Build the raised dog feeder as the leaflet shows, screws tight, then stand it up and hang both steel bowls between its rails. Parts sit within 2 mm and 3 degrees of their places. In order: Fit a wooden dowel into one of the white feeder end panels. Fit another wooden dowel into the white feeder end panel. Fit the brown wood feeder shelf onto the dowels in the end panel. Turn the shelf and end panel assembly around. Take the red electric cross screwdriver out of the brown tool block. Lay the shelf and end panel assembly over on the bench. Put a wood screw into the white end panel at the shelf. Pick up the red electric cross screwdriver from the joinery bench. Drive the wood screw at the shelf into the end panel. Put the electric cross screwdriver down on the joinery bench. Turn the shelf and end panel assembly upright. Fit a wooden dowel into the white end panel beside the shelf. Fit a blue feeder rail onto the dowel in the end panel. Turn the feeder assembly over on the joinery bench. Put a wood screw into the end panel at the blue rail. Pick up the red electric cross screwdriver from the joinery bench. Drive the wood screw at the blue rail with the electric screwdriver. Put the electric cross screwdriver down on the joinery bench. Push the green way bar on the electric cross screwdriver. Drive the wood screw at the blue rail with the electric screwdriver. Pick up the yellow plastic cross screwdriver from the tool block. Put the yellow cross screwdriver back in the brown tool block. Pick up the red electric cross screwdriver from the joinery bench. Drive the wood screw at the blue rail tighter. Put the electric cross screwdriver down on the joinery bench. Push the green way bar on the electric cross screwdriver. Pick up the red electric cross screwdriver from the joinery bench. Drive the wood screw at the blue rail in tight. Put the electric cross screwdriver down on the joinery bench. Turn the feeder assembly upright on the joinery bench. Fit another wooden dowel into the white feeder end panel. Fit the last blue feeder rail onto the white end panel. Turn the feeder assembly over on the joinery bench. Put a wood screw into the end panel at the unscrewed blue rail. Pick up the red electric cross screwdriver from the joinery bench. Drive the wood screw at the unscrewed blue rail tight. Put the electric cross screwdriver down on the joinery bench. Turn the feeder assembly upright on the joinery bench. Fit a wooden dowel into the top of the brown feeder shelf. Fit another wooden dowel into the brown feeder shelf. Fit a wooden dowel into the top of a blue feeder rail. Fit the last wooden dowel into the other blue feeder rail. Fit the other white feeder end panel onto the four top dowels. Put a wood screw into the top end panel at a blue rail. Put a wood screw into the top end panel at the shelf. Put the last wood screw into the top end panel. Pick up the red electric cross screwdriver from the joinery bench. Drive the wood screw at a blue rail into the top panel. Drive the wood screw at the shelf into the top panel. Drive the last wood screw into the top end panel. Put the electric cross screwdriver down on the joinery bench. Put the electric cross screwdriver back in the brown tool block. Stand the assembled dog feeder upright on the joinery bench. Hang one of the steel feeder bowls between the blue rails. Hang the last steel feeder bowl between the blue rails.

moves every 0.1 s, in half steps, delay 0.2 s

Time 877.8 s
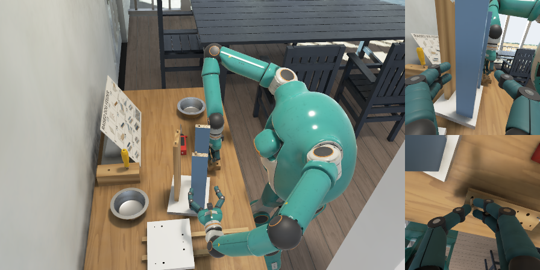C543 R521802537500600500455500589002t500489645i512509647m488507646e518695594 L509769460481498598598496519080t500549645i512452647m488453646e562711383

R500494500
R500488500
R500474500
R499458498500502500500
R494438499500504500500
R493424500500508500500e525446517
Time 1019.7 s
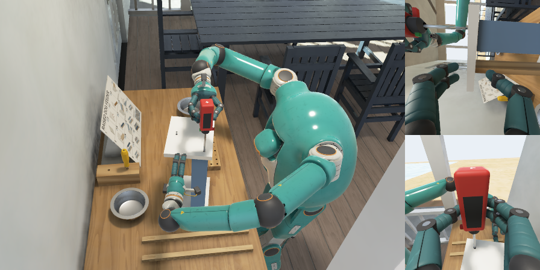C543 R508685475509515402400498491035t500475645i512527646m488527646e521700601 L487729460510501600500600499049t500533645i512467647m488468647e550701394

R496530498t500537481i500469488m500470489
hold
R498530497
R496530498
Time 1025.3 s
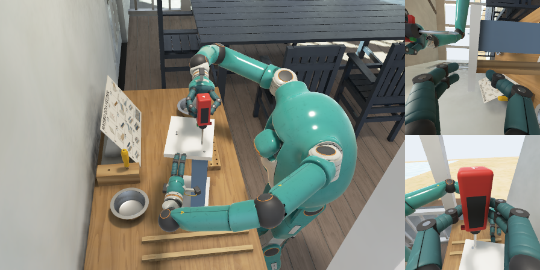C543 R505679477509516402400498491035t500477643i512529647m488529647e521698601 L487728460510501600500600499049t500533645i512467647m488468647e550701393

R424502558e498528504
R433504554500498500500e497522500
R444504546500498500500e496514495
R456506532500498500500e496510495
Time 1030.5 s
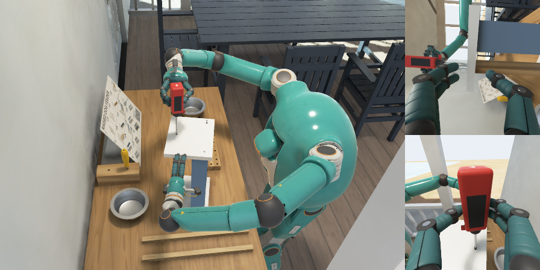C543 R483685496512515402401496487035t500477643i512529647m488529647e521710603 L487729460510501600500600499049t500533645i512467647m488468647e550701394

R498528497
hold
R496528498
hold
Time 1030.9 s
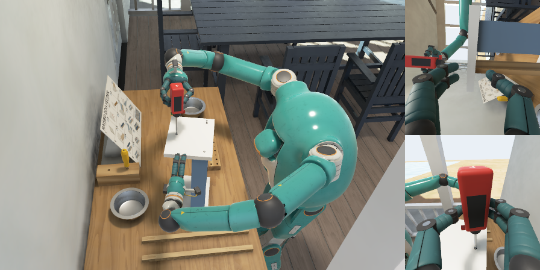C543 R483685496512515402401496487035t500477643i512529647m488530647e521710603 L487729460510501600500600499049t500533645i512467647m488468647e550701394

hold
hold
R495528496
hold
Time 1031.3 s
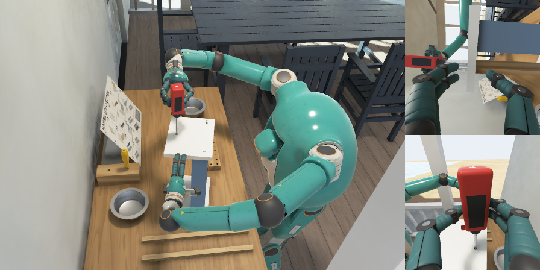C543 R483686496512515402401496487035t500477643i512529647m488530647e521710603 L487729460510501600500600499049t500533645i512467647m488468647e550701394

hold
R494528499
hold
R496528498
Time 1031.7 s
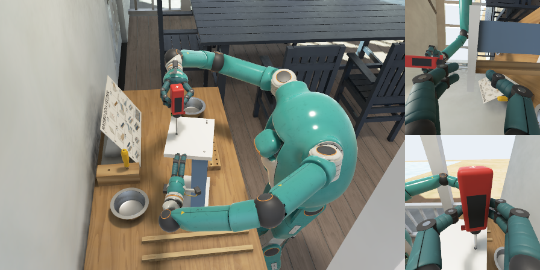C543 R483686496512515402401496487035t500477643i512529647m488530647e521710603 L487729460510501600500600499049t500533645i512467647m488468647e550701394

R496528498
hold
R494528499
hold
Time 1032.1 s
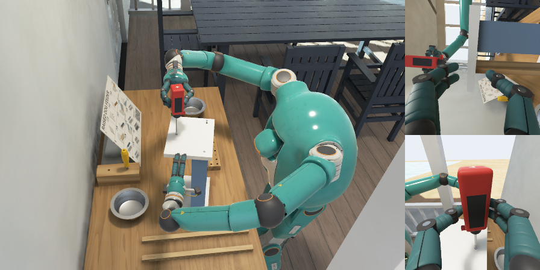C543 R483686496512515402401496487035t500477643i512529647m488530647e521710603 L487729460510501600500600499049t500533645i512467647m488468647e550701394

R494528499
hold
R495528496
R495530496
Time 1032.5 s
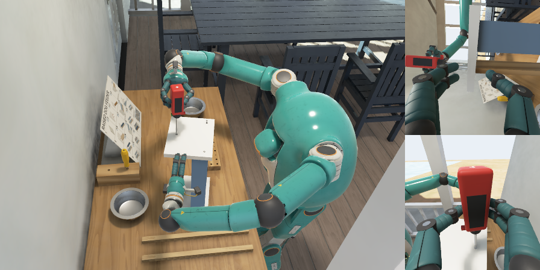C543 R483687496512515402401496487035t500477643i512529647m488530647e521711603 L487729460510501600500600499049t500533645i512467647m488468647e550701394

hold
R494530499
hold
hold
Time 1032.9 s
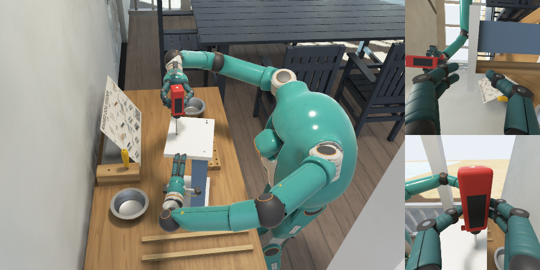C543 R483687496513515402401496487035t500478643i512529647m488530647e521711603 L487729460510501600500600499049t500533645i512467647m488468647e550701394

R494530499
hold
hold
R495530496
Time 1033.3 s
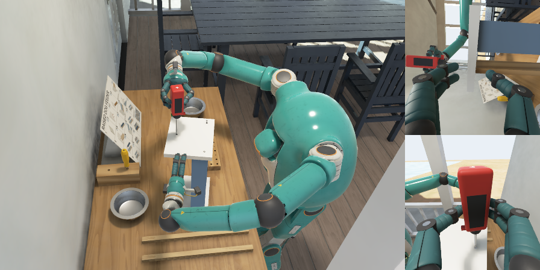C543 R483687496513515402401496487035t500478643i512529647m488530647e521711603 L487729460510501600500600499049t500533645i512467647m488468647e550701394

R495532496
hold
hold
R493532498
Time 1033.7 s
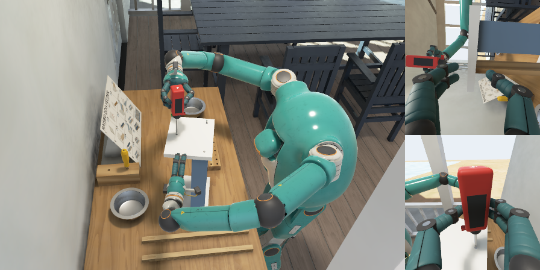C543 R483687496513515402401496487035t500478643i512529647m488530647e521711603 L487729460510501600500600499049t500533645i512467647m488468647e550701394

hold
R494532499
R494534499
hold
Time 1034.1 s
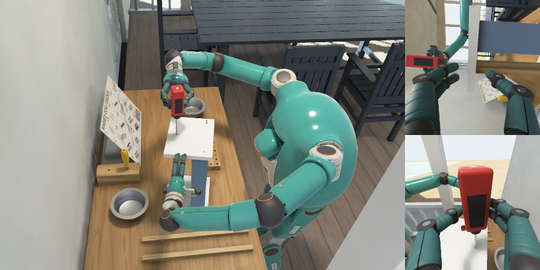C543 R483687496513515402401496486035t500478643i512529647m488530647e521711603 L487729460510501600500600499049t500533645i512467647m488468647e550701394

hold
hold
hold
hold
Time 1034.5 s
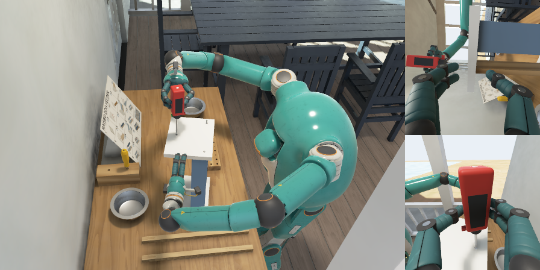C543 R484687496513515402401496486035t500478642i512530648m488530648e521711603 L487729460510501600500600499049t500533645i512467647m488468647e550701394

hold
hold
hold
hold
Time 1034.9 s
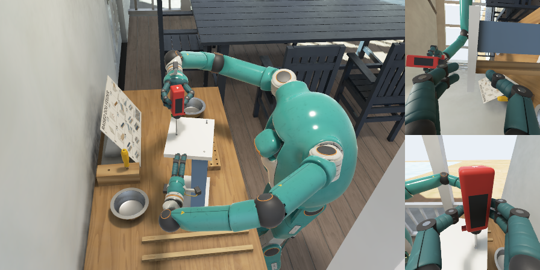C543 R483687496513515402401496486035t500479642i512530648m488531648e521712603 L487729460510501600500600499049t500533645i512467647m488468647e550701394

hold
hold
hold
hold
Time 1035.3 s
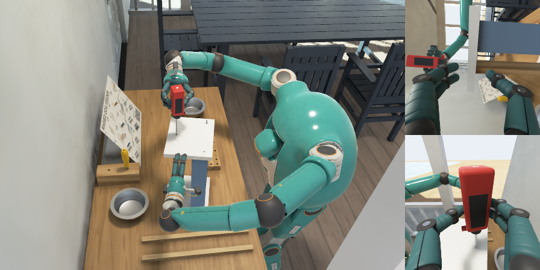C543 R484687496513515402401496486035t500479642i512530648m488531648e521712603 L487729460510501600500600499049t500533645i512467647m488468647e550701394

hold
hold
hold
hold
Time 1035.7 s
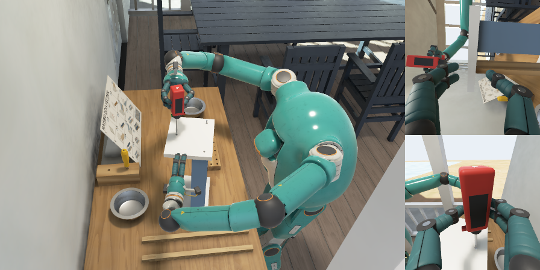C543 R484687496513515402401496486035t500479642i512530648m488531648e521712603 L487729460510501600500600499049t500533645i512467647m488468647e550701394

hold
hold
R493528498
R493520498
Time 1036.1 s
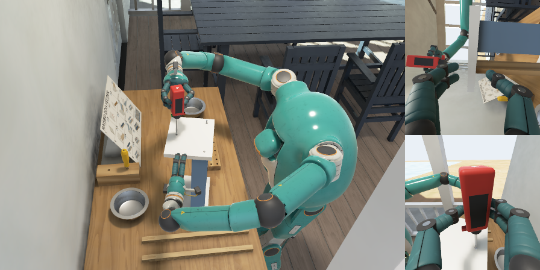C543 R484687496513515402401496486035t500479642i512530648m488531648e521712603 L487729460510501600500600499049t500533645i512467647m488468647e550701394

R493504498
R494486499
R502464503
R517448510e510464510
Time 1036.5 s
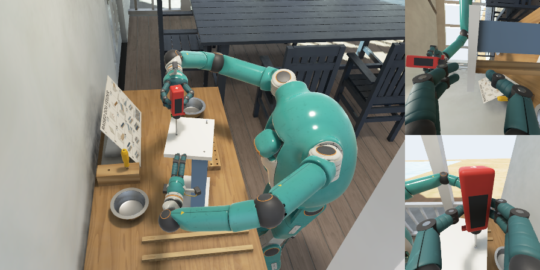C543 R483687496513516402401497486035t500479642i512530648m488531648e521711603 L487729460510501600500600499049t500533645i512467647m488468647e550701393

R541460525500498500500i500467487m500467487e519472529
R558480539500494500500
R570498548502492499500
R577502550499490498500
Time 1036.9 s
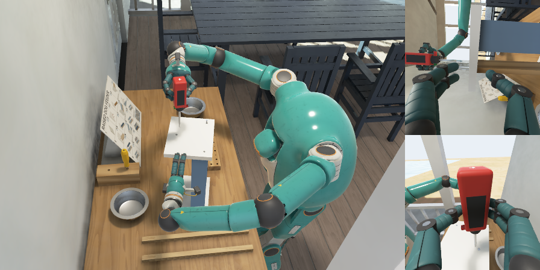C543 R487679498513517402401497486035t500477643i512529647m488529647e523705605 L487728459510501600500600499049t500533645i512467647m488468647e550701393

R573506546499490498500
R563506538500490500500
R546504528t500535482m500468488e528502531
R530506520502496499500e521500522
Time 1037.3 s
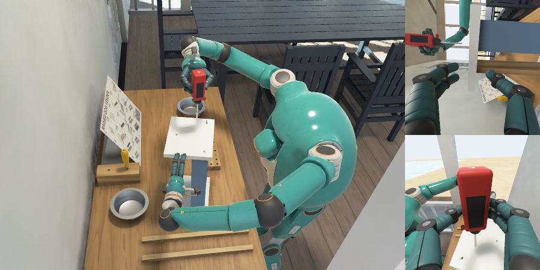C543 R503678509519517403402498481035t500477643i512529647m488529647e530706618 L487728460510501600500600499049t500533645i512467647m488468647e550701393

R517504513e511500512
R506504505499496498500e504502505
R501500502e500502500
hold
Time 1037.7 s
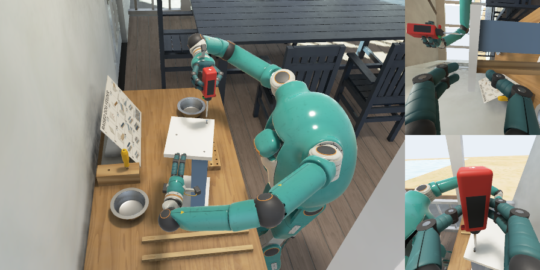C543 R511679513522518404403498478035t500477643i512529647m488529647e535706623 L487729460510501600500600499049t500533645i512467647m488468647e550701394

hold
hold
hold
hold
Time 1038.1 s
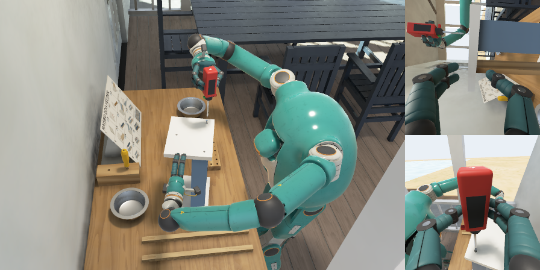C543 R511679514523517404403498476035t500477643i512529647m488529647e535707623 L487729460510501600500600499049t500533645i512467647m488468647e550701394

hold
R498502501t500535481i500468488
R498506501
R497510502
R498510504499500498500
R497510502
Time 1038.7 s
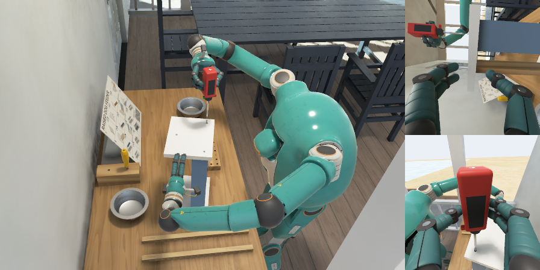C543 R511680514523517404403498476035t500477643i512529647m488529647e535707623 L487729460510501600500600499049t500533645i512467647m488468647e550701394

R498508501
R500508497
R500506497
R500508497
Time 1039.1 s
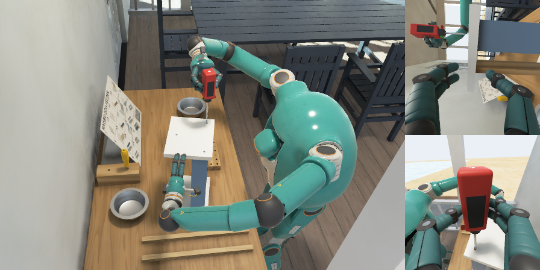C543 R511682514523516404403498476035t500477643i512529647m488529647e536708624 L487729460510501600500600499049t500533645i512467647m488468647e550701394

R500508497
R502508499
R500510500500500500500
R498512501
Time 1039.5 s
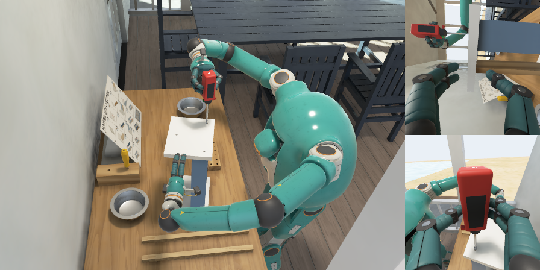C543 R511683514523516404403498476035t500477643i512529647m488529647e536709624 L487729460510501600500600499049t500533645i512467647m488468647e550701394

R498512501t500536480
hold
hold
hold
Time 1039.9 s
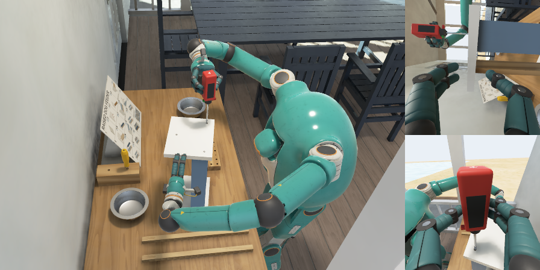C543 R511684514523515404403498477035t500477643i512529647m488529647e536710624 L487729460510501600500600499049t500533645i512467647m488468647e550701394

hold
hold
hold
R499516498
